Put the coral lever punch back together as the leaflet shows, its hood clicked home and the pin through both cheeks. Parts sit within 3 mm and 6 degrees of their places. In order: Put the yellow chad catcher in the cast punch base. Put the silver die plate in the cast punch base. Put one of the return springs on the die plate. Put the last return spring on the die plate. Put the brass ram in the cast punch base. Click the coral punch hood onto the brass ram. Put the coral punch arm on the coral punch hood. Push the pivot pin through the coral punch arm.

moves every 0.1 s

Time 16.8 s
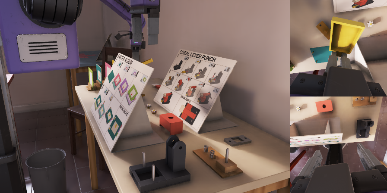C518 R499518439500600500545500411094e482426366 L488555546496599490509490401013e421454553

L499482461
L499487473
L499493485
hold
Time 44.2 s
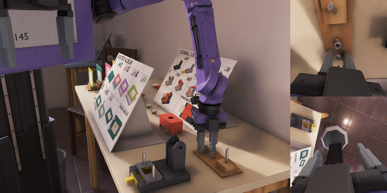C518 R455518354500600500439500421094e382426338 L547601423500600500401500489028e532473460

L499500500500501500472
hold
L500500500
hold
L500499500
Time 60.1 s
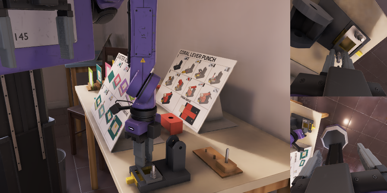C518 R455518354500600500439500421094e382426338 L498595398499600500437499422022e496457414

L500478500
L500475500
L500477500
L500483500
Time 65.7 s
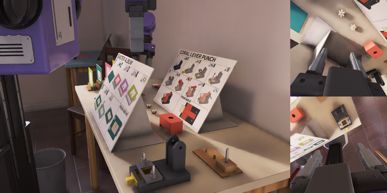C518 R494518401500600500504500400094e448426342 L494558516487598483578499438058e455435532

L496521555
L495532565e499529534
L495537568e499535536
L496539568
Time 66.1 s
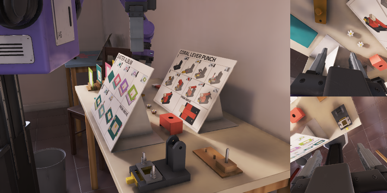C518 R495518402500600500504500400094e448426342 L494569538487598483578499438058e454444543

L495540565
L496538558
L496536550
L498531535
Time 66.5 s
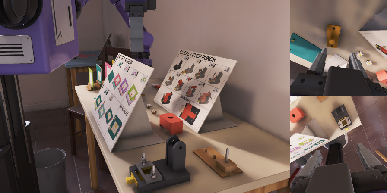C518 R494518402500600500504500400094e448426342 L493583558487598483578499438058e454458553

L498525521e501524511
L500514509e500514506
L500506502
hold
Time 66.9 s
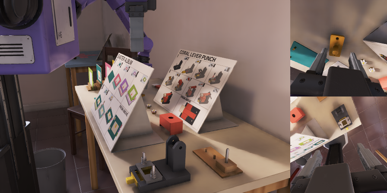C518 R494518402500600500504500400094e448426342 L492588562487598483578499438058e454465556

hold
hold
L495511500
L491522499500499500500
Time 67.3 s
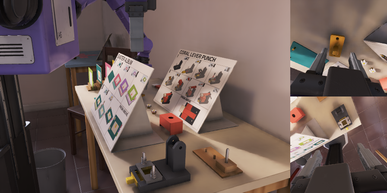C518 R494518402500600500504500400094e448426342 L492590562487598483578500438058e454465556

L489529498
L492528498501499500500
L495524499
L498519499
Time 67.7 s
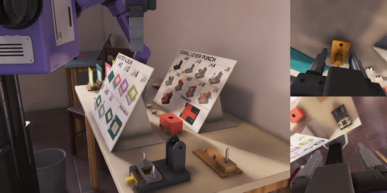C518 R494518402500600500504500400094e448426342 L489599561487598484579500438058e457471557

L499511499
L500505500
hold
hold
hold
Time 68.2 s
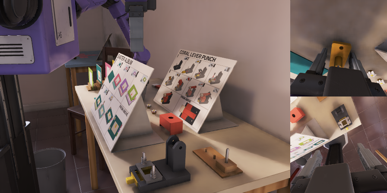C518 R494518402500600500504500400094e448426342 L489601561487598484579500438058e458474557

L500500500500500500460
L500500500500500500460
L500500500500500500460
L500499500500500500490
L500497500500500500490
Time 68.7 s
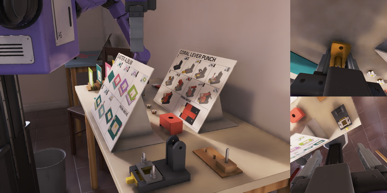C518 R494518402500600500504500400094e448426342 L489601561487598484579500438039e458474557

L500492500500500500490
L500486500
L500480499
L500478499e490485500
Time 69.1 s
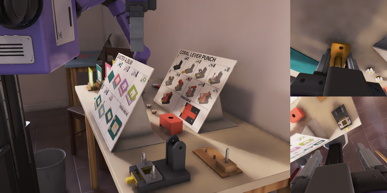C518 R495518402500600500504500400094e448426342 L489598561487598484579500438039e457470556

L500481499e492488500
L500487500e494492500
Le499496499
hold
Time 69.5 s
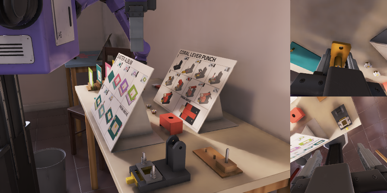C518 R494518402500600500504500400094e448426342 L489593561487598484579500438039e454467556

hold
hold
L504488497500501500500
L510477494500503500500
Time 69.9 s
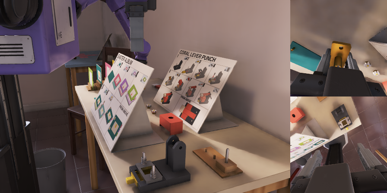C518 R494518402500600500504500400094e448426342 L490591561487598484578500438039e454466556

L524467485500508499500
L537463476500513499500
L546462468501518498500
L547463463501521498500
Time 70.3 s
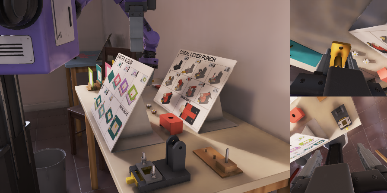C518 R494518402500600500504500400094e448426342 L502578552487598487567500426039e458459551

L542463456501523498500e516482479
L533462451500524498500
L517461446500525499500
L501461443501524499500
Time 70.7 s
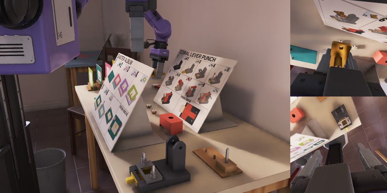C518 R495518402500600500504500400094e448426342 L512565535485599492542499409039e463451543

L485463442501522499500e488467479
L474466444500520500500e482468482
L469471450500515500500e479473485
L470476459500509501500
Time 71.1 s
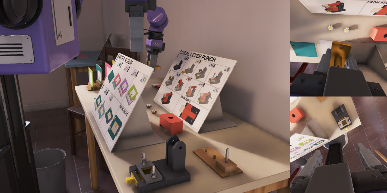C518 R494518401500600500504500400094e448426342 L504554516485599497520500402039e458439535

L476482470
L483488479
L490493488499500500500
L496497495499500500500
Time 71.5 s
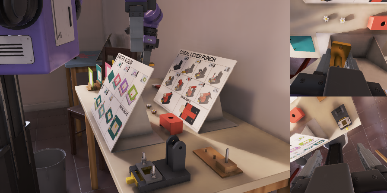C518 R495518402500600500504500400094e448426342 L498550509485599497518500402039e453434532

hold
hold
L500499500
hold
B500500494
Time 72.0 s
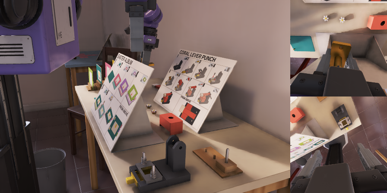C518 R495518402500600500504500400094e448426342 L498550509484599497518500402039e453434532

B500500483
B500500470
R500500498 L501499498 B500500458
B500500448
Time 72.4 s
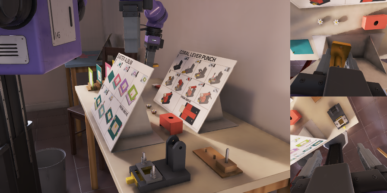C518 R492518395500600500496500400094e441426339 L504550502484599498510499401039e461434528

B500500439
R499500499 B500500433
B500500427
B500500424
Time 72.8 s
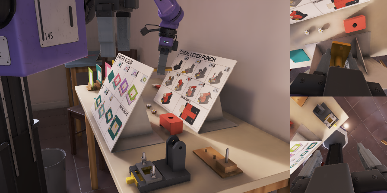C518 R483518379500600500476500403094e422426335 L516550481484599501491500400039e479434516

R499500499 B500500422
B500500423
B500500426
B500500431
